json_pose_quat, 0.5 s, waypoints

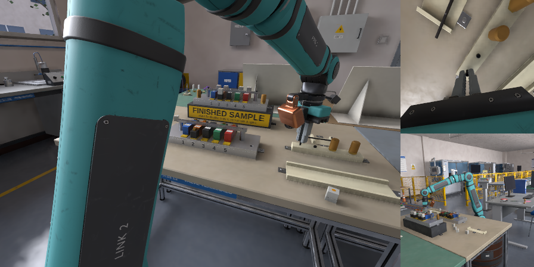R 688 -297 846, 0 0 -100, -69 -72 0, 9. Base. Camera 24 -192 1107, 85 35 -39, 38 -92 1
{"arm": {"position": [0.688, -0.297, 0.846], "rotation": [0.000, 0.927, -0.375, 0.001], "gripper": 0.009}, "base": [0.000, 0.000, 0.000]}

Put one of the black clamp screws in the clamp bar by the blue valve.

{"arm": {"position": [0.678, -0.229, 0.921], "rotation": [0.000, 0.951, -0.310, 0.000], "gripper": 0.000}}
